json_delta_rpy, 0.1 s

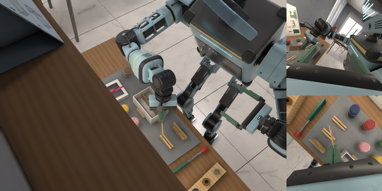R 513 25 117, 21 25 -95, 73 -68 -2, 1. L 354 220 310, -1 -100 -7, -94 -1 34, 110. Camera 1011 357 1232, -40 -36 -84, -70 71 3

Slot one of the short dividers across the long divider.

{"right": {"position": {"x": -5.8, "y": -9.9, "z": 0.8}, "rotation": {"roll": 0.0, "pitch": 0.3, "yaw": -4.2}, "grip": 0.00}}
